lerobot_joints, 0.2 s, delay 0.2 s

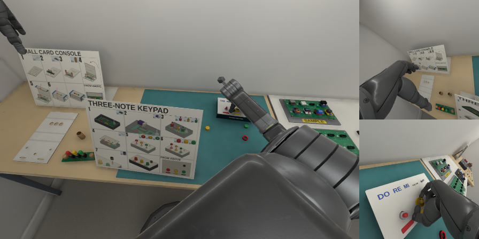R joints -4 44 10 96 7 -101 94, 308 -594 35, 1 -1 -100, -23 -97 1, 13, tips 17 27 107, 18 65 108, 6 45 64, -10 43 56, -22 42 51. L joints 88 1 -33 65 27 -109 31, 602 59 467, 0 0 -100, -100 0 0, 96, tips 15 12 123, 21 -106 124, 4 -106 125, -13 -107 122, -28 -104 102. Torso joints 361. Base. Head -35 52. Camera 56 -45 644, 50 -35 -79, -57 -82 0
{"right_j1.pos": -4.0, "right_j2.pos": 44.4, "right_j3.pos": 10.2, "right_j4.pos": 95.7, "right_j5.pos": 7.2, "right_j6.pos": -101.1, "right_j7.pos": 94.0, "right_grip.pos": 13, "right_thumb_x.pos": 17.4, "right_thumb_y.pos": 27.4, "right_thumb_z.pos": 106.6, "right_index_x.pos": 17.6, "right_index_y.pos": 65.2, "right_index_z.pos": 107.7, "right_middle_x.pos": 6.4, "right_middle_y.pos": 45.2, "right_middle_z.pos": 63.6, "right_ring_x.pos": -9.8, "right_ring_y.pos": 43.1, "right_ring_z.pos": 56.4, "right_little_x.pos": -22.2, "right_little_y.pos": 41.9, "right_little_z.pos": 51.1, "left_j1.pos": 88.0, "left_j2.pos": 1.0, "left_j3.pos": -32.9, "left_j4.pos": 65.3, "left_j5.pos": 26.8, "left_j6.pos": -108.5, "left_j7.pos": 30.8, "left_grip.pos": 100, "left_thumb_x.pos": 15.1, "left_thumb_y.pos": 12.0, "left_thumb_z.pos": 123.1, "left_index_x.pos": 21.1, "left_index_y.pos": -105.7, "left_index_z.pos": 124.2, "left_middle_x.pos": 4.0, "left_middle_y.pos": -106.2, "left_middle_z.pos": 125.3, "left_ring_x.pos": -12.5, "left_ring_y.pos": -106.9, "left_ring_z.pos": 121.5, "left_little_x.pos": -28.1, "left_little_y.pos": -104.4, "left_little_z.pos": 102.2, "t1.pos": 361.5, "forward.pos": 0.0, "left.pos": 0.0, "turn_left.pos": 0.0, "pan.pos": -35.1, "tilt.pos": 52.3}

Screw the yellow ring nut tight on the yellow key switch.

{"right_j1.pos": -28.4, "right_j2.pos": 53.8, "right_j3.pos": 20.5, "right_j4.pos": 102.8, "right_j5.pos": 23.5, "right_j6.pos": -65.9, "right_j7.pos": 63.6, "right_grip.pos": 19, "right_thumb_x.pos": 16.3, "right_thumb_y.pos": 24.5, "right_thumb_z.pos": 106.5, "right_index_x.pos": 17.6, "right_index_y.pos": 68.0, "right_index_z.pos": 107.7, "right_middle_x.pos": 6.4, "right_middle_y.pos": 45.2, "right_middle_z.pos": 63.6, "right_ring_x.pos": -9.9, "right_ring_y.pos": 43.3, "right_ring_z.pos": 56.2, "right_little_x.pos": -21.9, "right_little_y.pos": 41.9, "right_little_z.pos": 51.0, "left_j1.pos": 88.2, "left_j2.pos": 1.0, "left_j3.pos": -32.9, "left_j4.pos": 65.1, "left_j5.pos": 26.8, "left_j6.pos": -108.4, "left_j7.pos": 30.7, "left_grip.pos": 100, "left_thumb_x.pos": 15.1, "left_thumb_y.pos": 12.0, "left_thumb_z.pos": 123.1, "left_index_x.pos": 21.1, "left_index_y.pos": -105.7, "left_index_z.pos": 124.2, "left_middle_x.pos": 4.0, "left_middle_y.pos": -106.2, "left_middle_z.pos": 125.3, "left_ring_x.pos": -12.5, "left_ring_y.pos": -106.9, "left_ring_z.pos": 121.5, "left_little_x.pos": -28.1, "left_little_y.pos": -104.4, "left_little_z.pos": 102.2, "t1.pos": 360.8, "forward.pos": 0.1, "left.pos": -0.2, "turn_left.pos": 0.0, "pan.pos": -35.1, "tilt.pos": 52.3}
